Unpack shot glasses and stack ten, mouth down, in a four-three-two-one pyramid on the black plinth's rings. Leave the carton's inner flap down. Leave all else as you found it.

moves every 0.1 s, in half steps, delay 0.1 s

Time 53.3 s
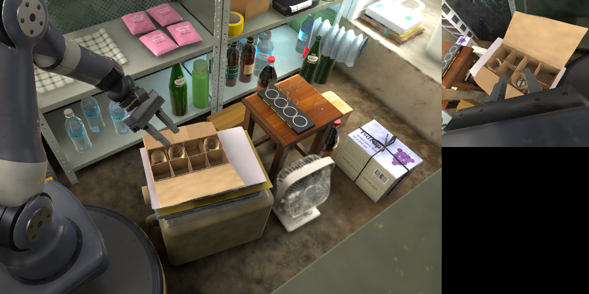C553 R471686392568566468458500409040e419575369

R479540487499502497500
R497526497
R500510500
hold
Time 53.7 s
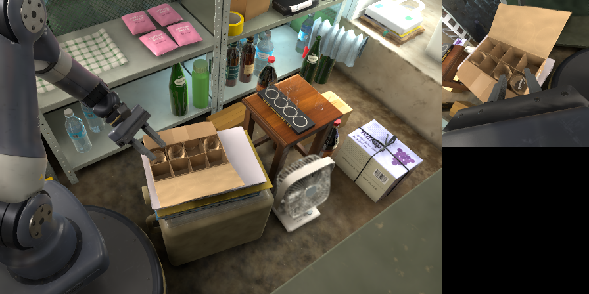C553 R466693389569564467457500410040e418578374

hold
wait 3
R500504500
R500508500
R501510498
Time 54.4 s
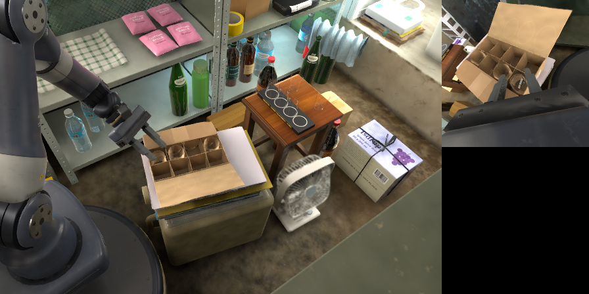C553 R466694389569564467456500410040e418578374

R501510498
R501512498
R500510500
R500508500
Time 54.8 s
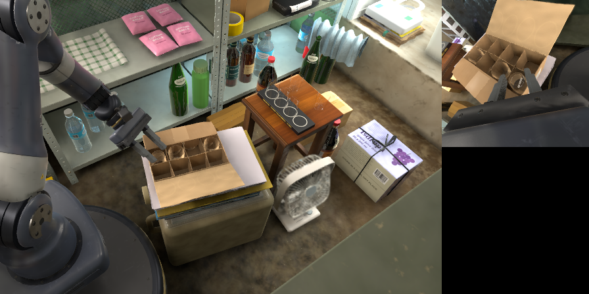C553 R466696389569564467456500410040e419580377

R500508500
R500506500
R501498498
R501498498
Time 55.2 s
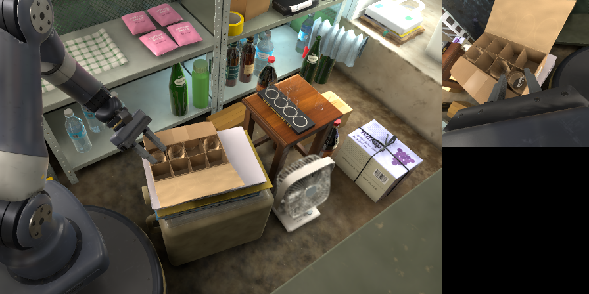C553 R466698389569564467456500410040e419581378

hold
hold
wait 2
R500500500500500500497
hold
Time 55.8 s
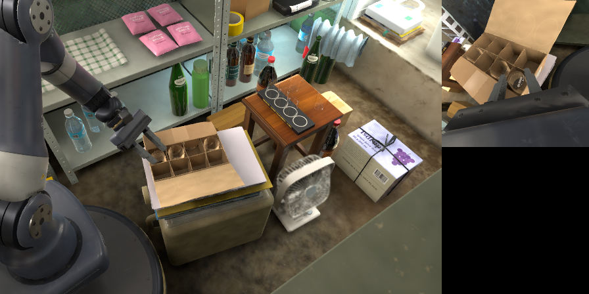C553 R466698389569564467456500410040e419581378

hold
R500504500
R500504500499500502496
hold
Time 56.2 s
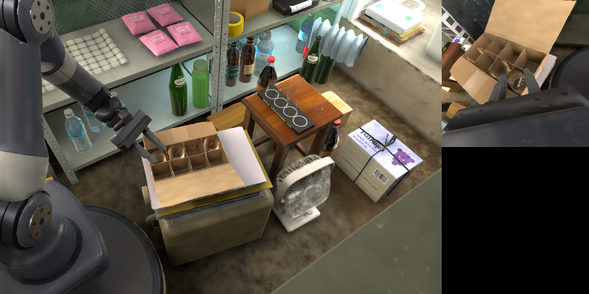C553 R466698389569564466456500410037e419581378

R501502498502500501500
R501500498
hold
hold
R501482498
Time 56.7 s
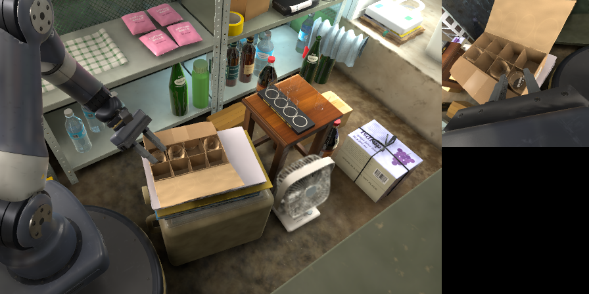C553 R466698389569564466456500410037e419581378

R501460498
R501440498
R499426497
R501420498
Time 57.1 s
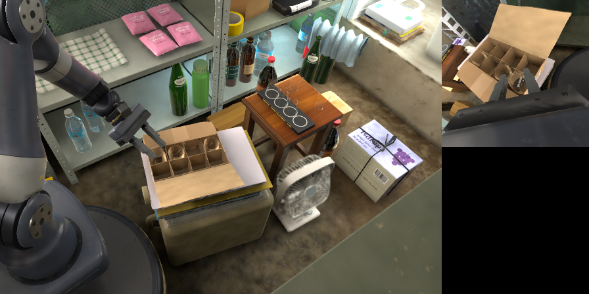C553 R466690389569565467456500410037e418576371

R506426500
R531440508500498500500
R561458520500494500500
R588476534498490499500
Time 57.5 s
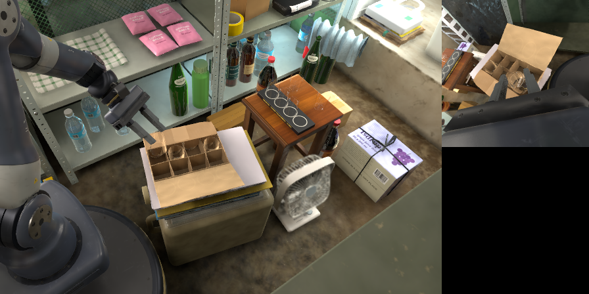C553 R470673391569565468458500409037e418569358

R606492542498488499500
R614504544500484500500
R616508545501482498500
R615512547501480498500
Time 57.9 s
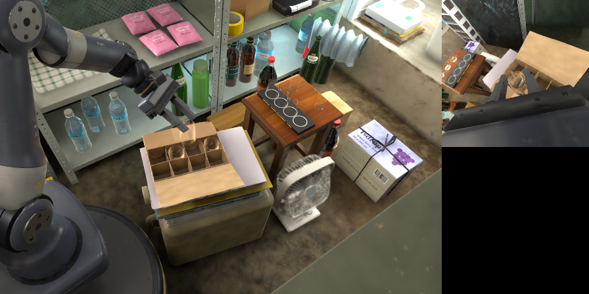C553 R494672400572565474467499406037e428573363

R613516546503480499500
R615520547502478501500
R611522546500478500500
R611522547501480498500
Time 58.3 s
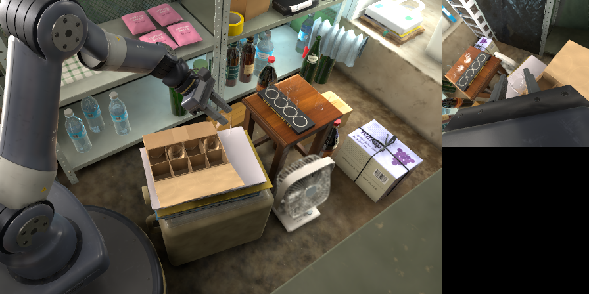C553 R518676411574565485481500402037e441581368

R611524547501480498500
R611526547500480500500
R609528547502480501500
R610530549502480501500
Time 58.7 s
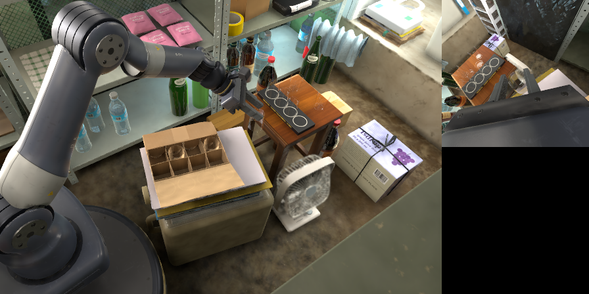C553 R543682421576565496495499400037e455593373

R606530548503484499500
R604534549503486499500
R596536547500488500500
R573534541500492500500
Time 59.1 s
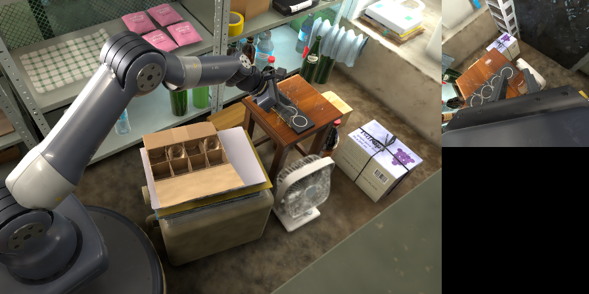C553 R566689431576565505506500400037e468612377

R556534535
R542530531503498499500
R530524523
R517512512
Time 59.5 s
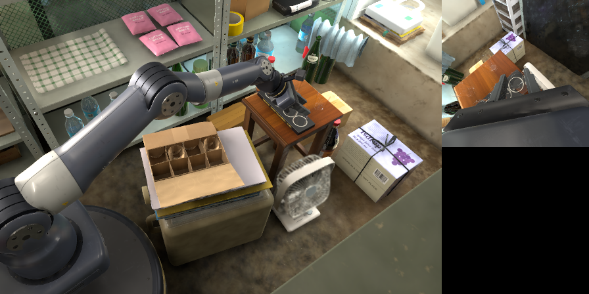C553 R577695438576565506509500400037e473627380

hold
hold
hold
hold
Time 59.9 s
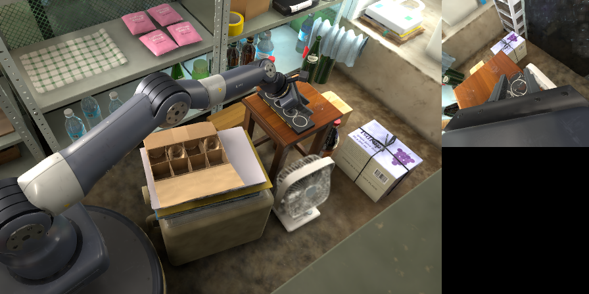C553 R579697439576565507509500400037e474632381

R497498501
R496502505
R494504506500498500500
R494504506
R497502503
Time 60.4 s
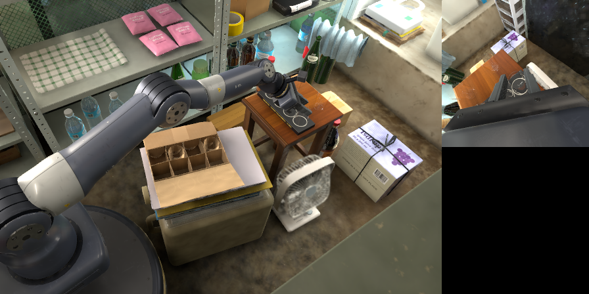C553 R578698441576565508510500400037e474633382

R500504500
R501504498
R499504497
R498498499
